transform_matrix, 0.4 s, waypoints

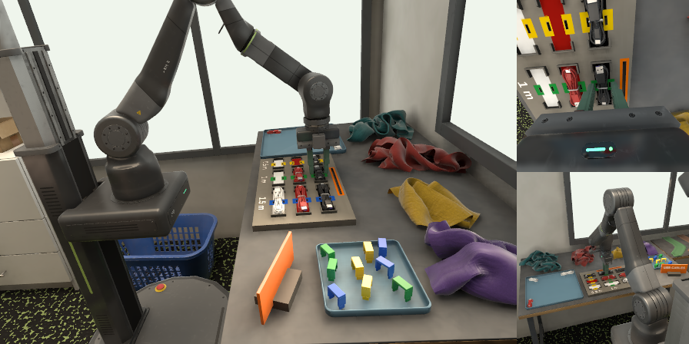R 586 15 36, 0 -1 -100, 100 0 0, 30. Base. Camera 510 -841 433, -10 90 -41, 99 6 -11
matrix: -0.004 1.000 -0.001 0.586 1.000 0.004 -0.006 0.015 -0.006 -0.001 -1.000 0.036; gripper: 0.030
base: 0.000 0.000 0.000

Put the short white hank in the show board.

matrix: 0.054 0.999 0.001 0.592 0.999 -0.054 -0.005 0.048 -0.005 0.001 -1.000 0.071
